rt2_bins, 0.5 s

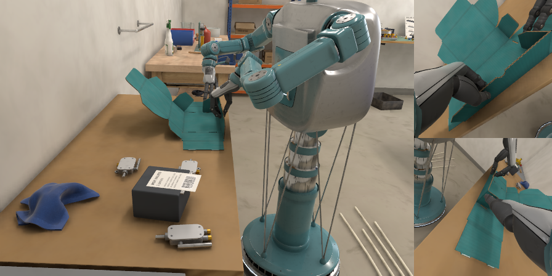R 329 -319 892, -3 -9 -100, 35 93 -9, 30, tips 55 104 74, 27 144 97, 3 153 102. L 353 -44 905, -5 1 -100, -98 20 5, 0, tips 15 -39 123, 22 -51 125, 4 -51 124. Base. Camera 700 1126 1331, -22 -89 -40, -97 23 2

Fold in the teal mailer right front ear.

0 130 157 145 80 145 136 175 128 128 128 128 128 127 129 128 128 128 128 128 128 128 128 255 129 128 128 128 128 128 128 128 129 128 128 128
